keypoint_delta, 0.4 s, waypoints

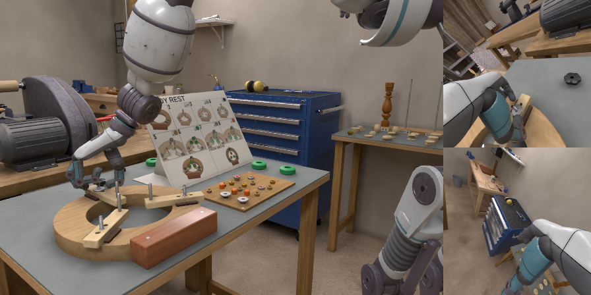R 532 -200 1515, 0 100 0, -5 0 100, 119, tips 21 -14 152, 30 130 154, 6 130 155. L -318 319 837, 0 100 1, 97 0 23, 22, tips 24 -29 133, 25 -90 135, 9 -54 92. Base. Camera 373, 0 24 97, 100 0 0

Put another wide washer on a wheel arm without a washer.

R500500500 L508462505505501501496501499t500501500i500501500m500500501 B500500500
